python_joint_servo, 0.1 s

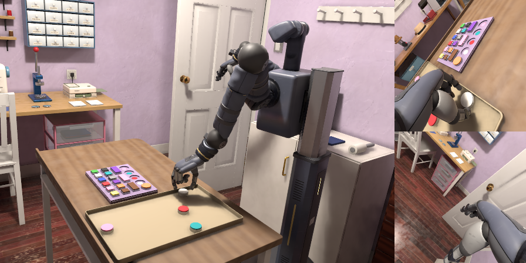R joints 84 44 -55 111 -117 102 -124, 540 -184 313, 0 0 -100, 100 0 0, 96, tips 15 -12 123, 21 106 124, 4 106 125, -13 107 122, -28 104 102. L joints 37 132 -113 134 -25 -31 143, 123 551 39, 0 0 -100, -66 -75 0, 28, tips 15 -17 125, 15 -77 126, 6 -43 74, -10 -40 66, -22 -39 59. Torso joints 663. Camera -648 1389 616, 63 -72 -30, -73 -67 8
right.servo_j([1.473, 0.761, -0.967, 1.944, -2.042, 1.782, -2.172])
right.gripper.move(0.096)
right.move_thumb(0.015, -0.012, 0.123)
right.move_index(0.021, 0.106, 0.124)
right.move_middle(0.004, 0.106, 0.125)
right.move_ring(-0.013, 0.107, 0.122)
right.move_little(-0.028, 0.104, 0.102)
left.servo_j([0.641, 2.309, -1.964, 2.331, -0.440, -0.540, 2.502])
left.gripper.move(0.028)
left.move_thumb(0.015, -0.017, 0.125)
left.move_index(0.015, -0.077, 0.126)
left.move_middle(0.006, -0.043, 0.074)
left.move_ring(-0.010, -0.040, 0.066)
left.move_little(-0.022, -0.039, 0.059)
torso.move(0.663)

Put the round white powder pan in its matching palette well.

right.servo_j([1.474, 0.760, -0.968, 1.944, -2.043, 1.783, -2.171])
left.servo_j([0.651, 2.288, -1.977, 2.321, -0.441, -0.552, 2.501])
left.move_middle(0.006, -0.044, 0.074)
left.move_little(-0.021, -0.039, 0.059)
